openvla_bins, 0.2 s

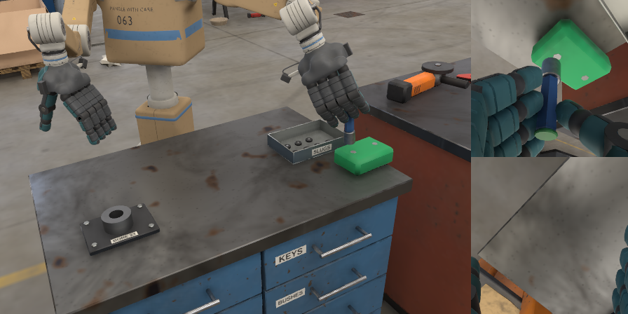R -446 -85 1206, 5 87 49, 95 10 -29, 156, tips 0 -96 181, 43 93 184, 14 93 184, -14 93 184, -43 93 184. L 288 -123 1129, 51 83 24, 29 -43 86, 12, tips 0 20 179, 43 -18 183, 14 -18 183, -14 -18 183, -43 -18 183. Camera 1514, -6 -87 -49

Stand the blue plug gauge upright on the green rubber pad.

128 128 128 128 128 128 255 128 128 128 128 128 128 128 128 128 128 128 128 128 128 128 150 126 137 127 115 122 0 128 128 128 128 128 128 128 128 128 128 128 128 128 128 128
